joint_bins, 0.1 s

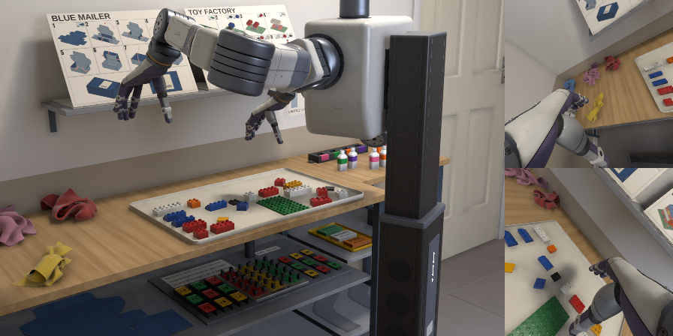R joints 14 35 -23 137 20 -99 41, 440 -200 218, 0 0 -100, 100 0 0, 96, tips 15 -12 123, 21 106 124, 4 106 125, -13 107 122, -28 104 102. L joints 67 106 -51 137 85 -66 37, 380 381 397, 0 0 -100, -100 0 0, 96, tips 15 12 123, 21 -106 124, 4 -106 125, -13 -107 122, -28 -104 102. Torso joints 785. Base. Camera -587 1417 658, 53 -80 -27, -84 -55 -3

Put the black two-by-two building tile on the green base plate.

127 129 129 129 129 129 128 255 128 128 128 128 128 128 128 128 128 128 128 128 128 128 128 129 129 129 130 128 127 129 255 128 128 128 128 128 128 128 128 128 128 128 128 128 128 128 128 133 144 119
